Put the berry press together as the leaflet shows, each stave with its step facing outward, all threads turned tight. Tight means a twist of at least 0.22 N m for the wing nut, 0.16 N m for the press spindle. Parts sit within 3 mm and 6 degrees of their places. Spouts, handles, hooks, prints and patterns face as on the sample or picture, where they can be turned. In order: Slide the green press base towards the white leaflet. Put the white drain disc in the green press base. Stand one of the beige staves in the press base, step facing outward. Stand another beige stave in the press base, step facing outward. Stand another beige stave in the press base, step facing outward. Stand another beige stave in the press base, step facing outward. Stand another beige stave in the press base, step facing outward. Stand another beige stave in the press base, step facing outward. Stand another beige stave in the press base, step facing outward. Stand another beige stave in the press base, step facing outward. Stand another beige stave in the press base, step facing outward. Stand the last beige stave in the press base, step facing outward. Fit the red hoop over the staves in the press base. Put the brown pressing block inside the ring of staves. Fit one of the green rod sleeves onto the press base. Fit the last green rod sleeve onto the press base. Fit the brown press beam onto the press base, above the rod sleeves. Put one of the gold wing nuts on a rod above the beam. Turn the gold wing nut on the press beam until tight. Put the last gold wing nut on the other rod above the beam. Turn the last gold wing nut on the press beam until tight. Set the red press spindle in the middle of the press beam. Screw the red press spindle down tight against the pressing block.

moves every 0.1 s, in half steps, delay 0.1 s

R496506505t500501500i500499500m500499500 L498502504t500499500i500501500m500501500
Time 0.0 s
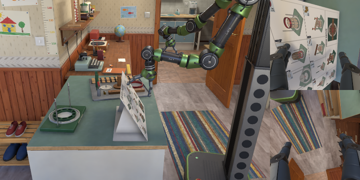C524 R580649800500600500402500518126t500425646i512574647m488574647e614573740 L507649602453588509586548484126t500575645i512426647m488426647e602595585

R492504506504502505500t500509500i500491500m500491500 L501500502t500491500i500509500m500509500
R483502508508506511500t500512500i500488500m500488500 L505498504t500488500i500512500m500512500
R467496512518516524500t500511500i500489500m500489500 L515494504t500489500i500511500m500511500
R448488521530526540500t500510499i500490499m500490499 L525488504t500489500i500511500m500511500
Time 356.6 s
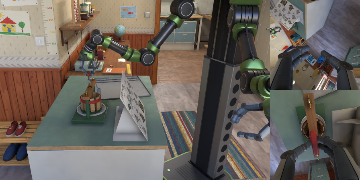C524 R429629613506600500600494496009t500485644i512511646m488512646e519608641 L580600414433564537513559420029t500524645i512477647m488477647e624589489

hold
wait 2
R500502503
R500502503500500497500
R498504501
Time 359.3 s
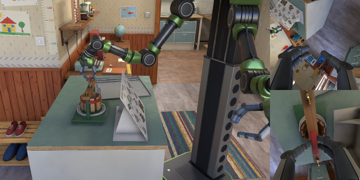C524 R429637613507600500600493496010t500485644i512511646m488512646e520609641 L580600414433564537513559420029t500524645i512477647m488477647e624589489

R502500506500546500500
R502500506500548500500
R501500504500536500500
R501502504
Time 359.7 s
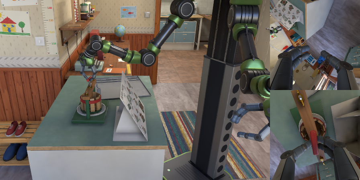C524 R429637613508600498597492476009t500485644i512511646m488512646e520608640 L580600414433564537513559420029t500524645i512477647m488477647e624589489

hold
hold
hold
R501502504500502500500t500518492i500483492m500484492
R501502504500504500500t500506498i500494498m500494498
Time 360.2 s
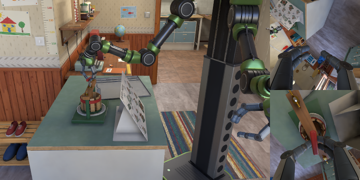C524 R429637613508600497594492468009t500485644i512511646m488512646e519608640 L580600414433564537513559420029t500524645i512477647m488477647e624589489

R501502504500506500500t500499500i500501500m500501500
R502500506500508500500t500498500i500502500m500502500
R502500506500508500500t500497500i500503500m500503500
R502498506500508500500t500496500i500504500m500503500
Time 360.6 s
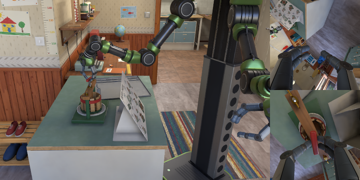C524 R429637613508600497593492464015t500483644i512514647m488515646e519608639 L580600414433564537513559420029t500524645i512477647m488477647e624589489

R503496510t500487501i500515500m500514500
R509494516t500479501i500522500m500521500
R525496526t500481501i500521500m500521500
R543498530i500514500
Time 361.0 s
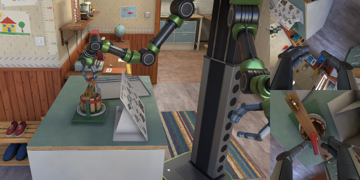C524 R430636615507600497592492462046t500467645i512530647m488530647e520608640 L580600414433564537513559420029t500524645i512477647m488477647e624589489

R564500515
R578500487
R566502451
R538504424
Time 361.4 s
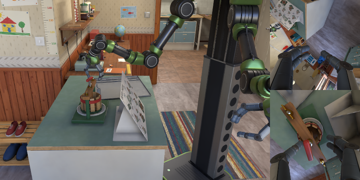C524 R438636616507600497592493462064t500458646i512539647m488539646e526613642 L580600414433564537513559420029t500524645i512477647m488477647e624589489

R492502419t500502500
R454502432
R428502471
R425504516t500496500
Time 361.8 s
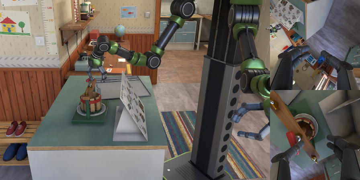C524 R439636604507600498592492461060t500463645i512540647m488540646e523609635 L581600414433564537513559420029t500524645i512477647m488477647e624589489

R450502560t500496500
R490500583t500496500
R537500580t500496500
R574500555
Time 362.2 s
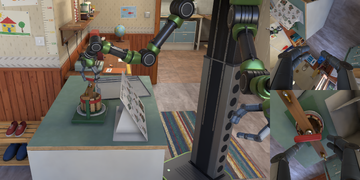C524 R431637611508600497592492462063t500459645i512540647m488540646e521610640 L580600414433564537513559420029t500524645i512477647m488477647e624589489

R587502510
R580504470
R546504435t500502500
R508504421t500503500
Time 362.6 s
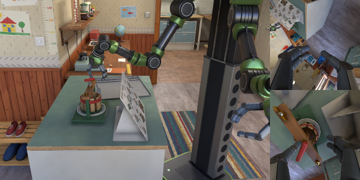C524 R444637613507600497592493462067t500455645i512540647m488540646e530615640 L580600414433564537513559420029t500524645i512477647m488477647e624589489

R462502433t500504500
R432502459t500504500
R420502503
R431502544
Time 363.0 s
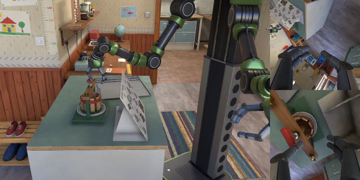C524 R440637603507600498592492461062t500460645i512540647m488540646e526611636 L580600414433564537513559420029t500524645i512477647m488477647e624589489

R465504576
R504502589t500498500
R548504571t500497500
R577502540
